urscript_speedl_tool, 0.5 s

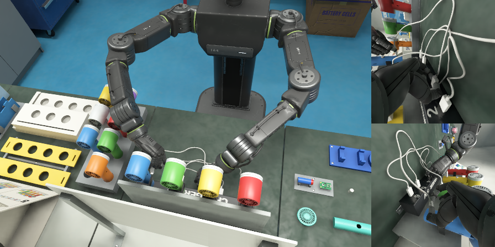R -185 787 345, -19 73 -65, 97 4 -24, 2, tips 13 28 90, 20 48 92, 6 38 53, -8 36 46, -19 35 43. L -21 876 301, -13 77 -62, 96 -5 -26, 5, tips 18 -27 91, 15 -51 92, 5 -38 52, -8 -36 47, -19 -35 43. Base. Camera 1701, -8 83 54, 99 10 0

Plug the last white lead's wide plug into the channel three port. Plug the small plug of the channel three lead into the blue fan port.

speedl(in_tool([0.000, 0.000, 0.000, 0.00, 0.00, 0.00]), a=5) # right
rq_move(255) # right
set_thumb([0.004, -0.001, 0.000]) # right
set_index([0.000, 0.000, 0.000]) # right
set_middle([0.000, 0.000, 0.000]) # right
set_ring([0.000, 0.000, 0.000]) # right
set_little([0.000, 0.000, 0.000]) # right
speedl(in_tool([0.000, 0.000, 0.000, 0.00, 0.00, 0.00]), a=5) # left
rq_move(255) # left
set_thumb([0.000, 0.000, 0.000]) # left
set_index([0.000, 0.000, 0.000]) # left
set_middle([0.000, 0.000, 0.000]) # left
set_ring([0.000, 0.000, 0.000]) # left
set_little([0.000, 0.000, 0.000]) # left
set_base([0.000, 0.000, 0.000])
